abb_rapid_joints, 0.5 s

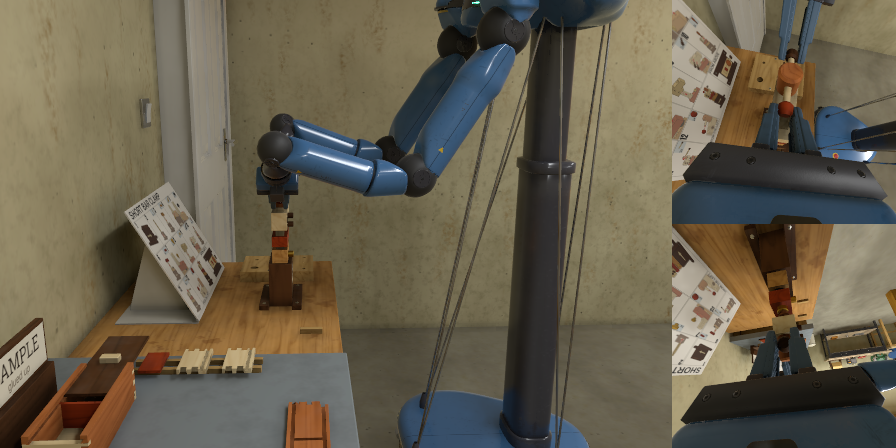R joints -10 27 84 43 -99 -69, 581 23 259, 0 69 -73, -100 0 0, 19. L joints 10 26 82 52 -109 98, 581 132 259, 1 -75 -66, -100 0 -1, 19. Torso joints 725. Base. Camera 499 1584 540, -4 -97 -23, -100 4 0
T_ROB_R: MoveAbsJ [-9.7,27.1,83.9,43.1,-98.7,-68.8], vmax, fine, tool0;
T_ROB_R: g_MoveTo 18.6;
T_ROB_L: MoveAbsJ [9.6,26.1,82.4,51.9,-108.7,97.9], vmax, fine, tool0;
T_ROB_L: g_MoveTo 18.8;
Set_torso [724.7];
Set_base [0.0,0.0,0.0];

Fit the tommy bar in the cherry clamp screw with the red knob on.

T_ROB_R: MoveAbsJ [-9.8,27.0,84.2,43.1,-98.8,-68.7], vmax, fine, tool0;
T_ROB_R: g_MoveTo 0.0;
T_ROB_L: MoveAbsJ [9.1,26.0,82.7,51.9,-108.4,98.4], vmax, fine, tool0;
T_ROB_L: g_MoveTo 0.0;
Set_base [-0.1,-0.1,0.0];
